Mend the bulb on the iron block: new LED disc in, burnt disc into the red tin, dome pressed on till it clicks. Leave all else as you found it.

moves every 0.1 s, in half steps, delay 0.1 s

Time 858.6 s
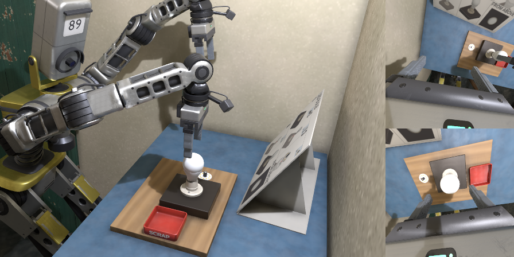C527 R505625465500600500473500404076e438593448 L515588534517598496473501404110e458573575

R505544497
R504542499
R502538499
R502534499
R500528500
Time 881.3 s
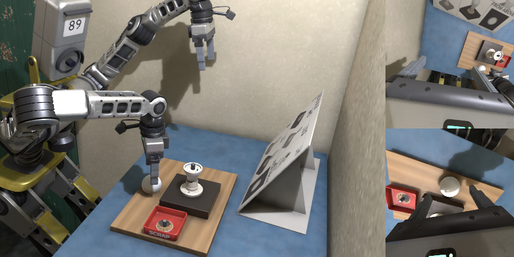C527 R477653474500600500477500597090e419585433 L515588534517598496473501404110e458573574

R498530501
R498534501
R500530500
R500530500
R500530500
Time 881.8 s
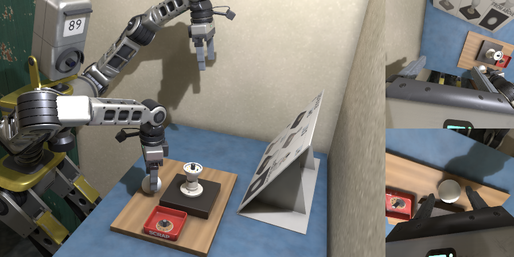C527 R477661474500600500477500597074e421588432 L515588534517598496473501404110e458573574

R500526500
R500520500
R500510500
hold
R500500500
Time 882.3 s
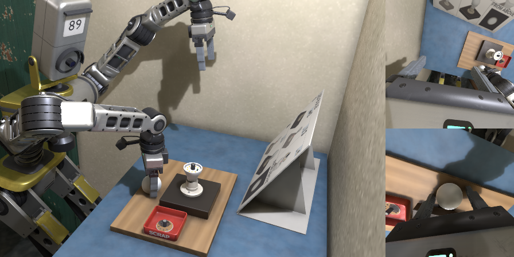C527 R477665474500600500477500597074e422589432 L515588534517598496473501404110e458573574

hold
R500500500500500500466
hold
hold
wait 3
R500482500
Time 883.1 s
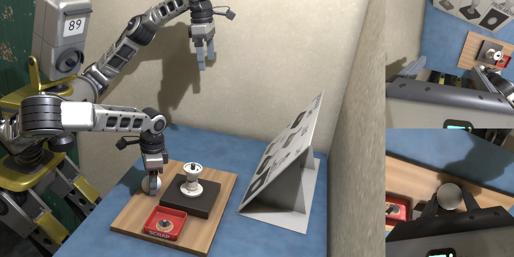C527 R477665474500600500477500597054e422589432 L515588534517598496473501404110e458573574

R502460499
R503434498
R504418499
R511406498
R520404494
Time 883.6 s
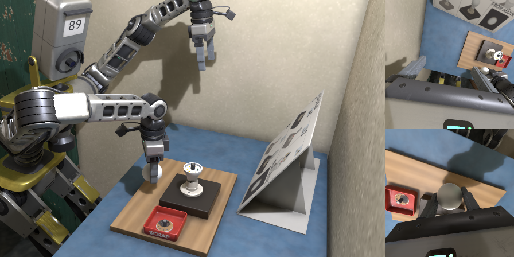C527 R478649474500600500477500597054e419585433 L515588534517598496473501404110e458573574

R535408488
R549420484
R569448477
R585476472
R586500470e561522548
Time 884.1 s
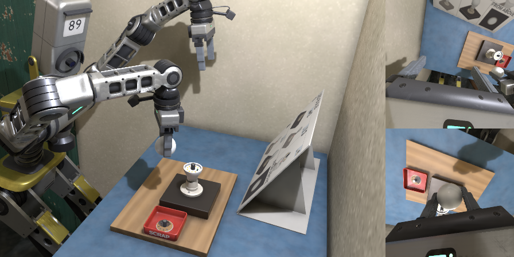C527 R491629469499600500477500597054e427584442 L515588534517598496473501404110e458573574

R576512473e555526545
R553524481e540526526
R531534489e523520509
R514532495
R503526498500500500500
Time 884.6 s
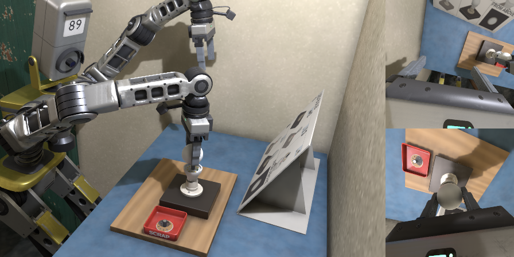C527 R505633464499600500477500597054e436589449 L515588534517598496473501404110e458573574

R499514498
hold
R500500500
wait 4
R500502500
R502504499
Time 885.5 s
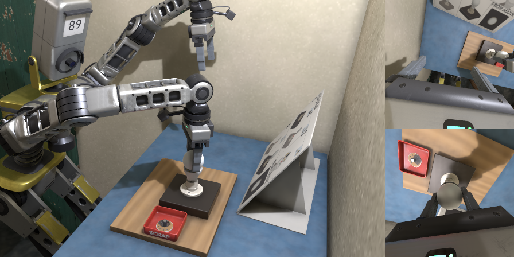C527 R506637464499600500477500597054e436590448 L515588534517598496473501404110e458573574

R502508499
R500510500
R500510500
R500508500
hold
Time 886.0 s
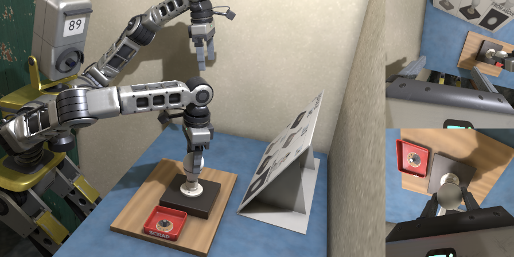C527 R506639464499600500477500597054e436591447 L515588534517598496473501404110e458573574

hold
R500508500
R500512500
R500516500
R500520500
